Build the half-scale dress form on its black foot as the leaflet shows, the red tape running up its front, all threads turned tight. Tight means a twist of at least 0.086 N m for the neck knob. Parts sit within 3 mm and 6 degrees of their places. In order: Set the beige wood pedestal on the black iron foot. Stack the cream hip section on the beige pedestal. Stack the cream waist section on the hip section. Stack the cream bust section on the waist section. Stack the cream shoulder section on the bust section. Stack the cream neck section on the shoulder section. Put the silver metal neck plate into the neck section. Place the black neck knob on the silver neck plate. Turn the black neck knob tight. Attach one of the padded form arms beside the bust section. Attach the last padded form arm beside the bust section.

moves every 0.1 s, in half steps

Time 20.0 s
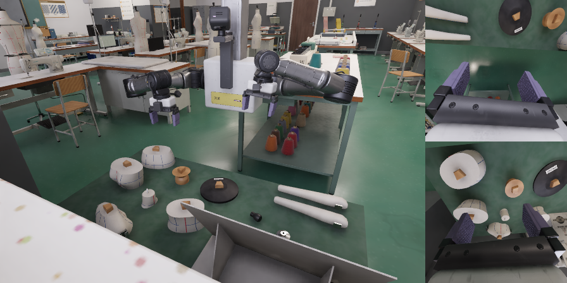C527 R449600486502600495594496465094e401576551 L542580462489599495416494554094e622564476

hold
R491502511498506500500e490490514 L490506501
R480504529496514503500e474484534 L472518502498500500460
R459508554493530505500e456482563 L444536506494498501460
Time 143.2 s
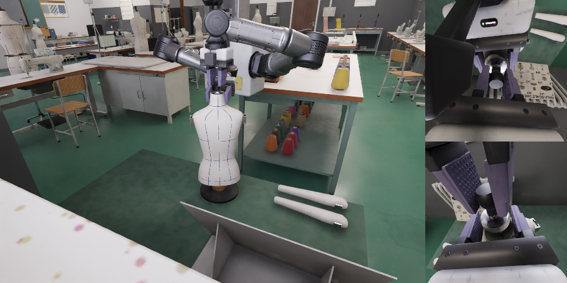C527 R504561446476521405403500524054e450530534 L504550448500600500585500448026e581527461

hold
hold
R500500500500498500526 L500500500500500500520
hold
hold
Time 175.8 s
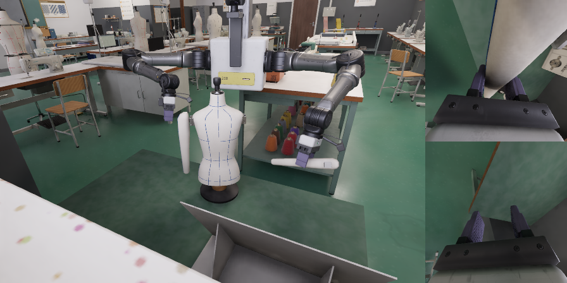C527 R445611523491596474526477406053e391549590 L582624440477594474434466433037e643549505

L459412522440530478500e532468526
L461412522440528474500
L457418524441526470500
L451422527441524466500
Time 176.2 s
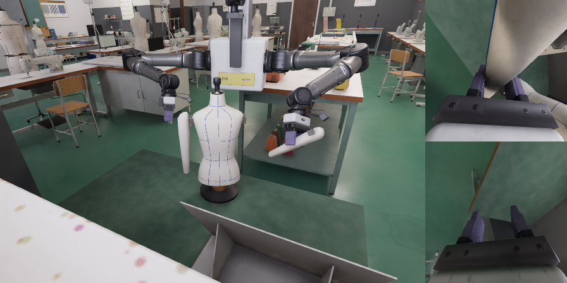C527 R445611523491596474526477406053e391549590 L573606445486579441416458465037e647542509

L446434532445520465500
L441446538451518464500e458476475
L435460543454516462500e437476464
L430472546458514461500e415478457
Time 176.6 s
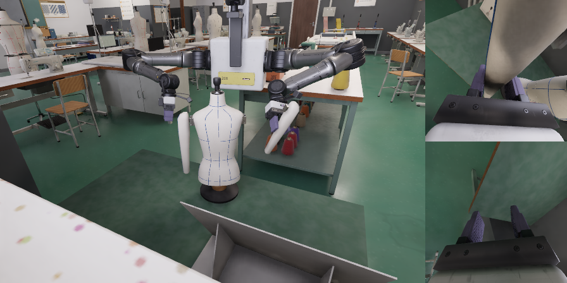C527 R445611523491596474526477406053e391548590 L561596453495557418404474489037e639538505

L427488544465510462500e399488453
L426494536469508466500e391490456
L431500515476506471500e394494464
L436504493480504474500
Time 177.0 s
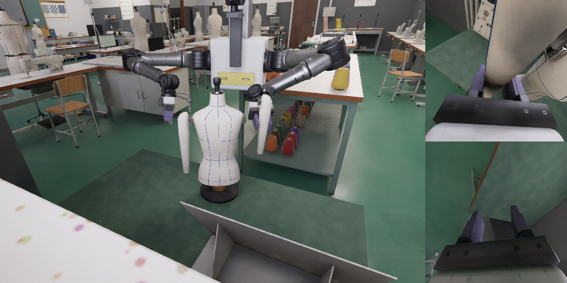C527 R444611523491596474526477406053e391549590 L546595459501539408400495497037e619535496

L444506463487502482500
L452510446492502487500
L466508444e465504493
L480506454
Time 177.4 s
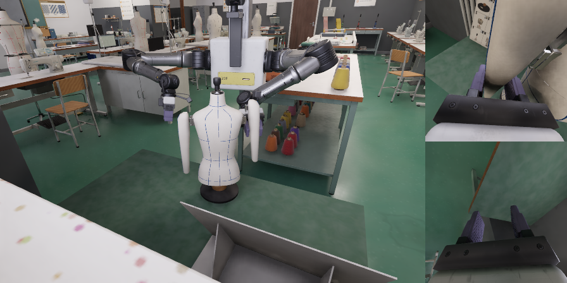C527 R444611523491596474526477406053e391549590 L537597449503534406400503498037e606537493

L490502473
hold
hold
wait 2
L502502502
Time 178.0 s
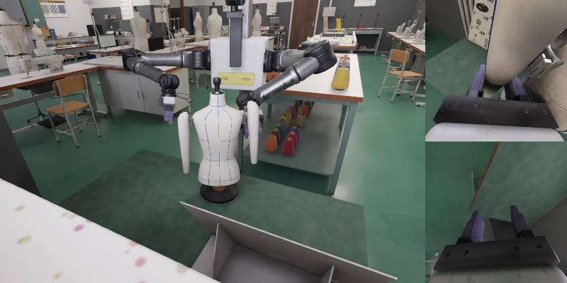C527 R445611523491596474526477406053e391549590 L537597447503534406400503498037e605537493

L500504502
L500506502
L500504500498500500500
hold
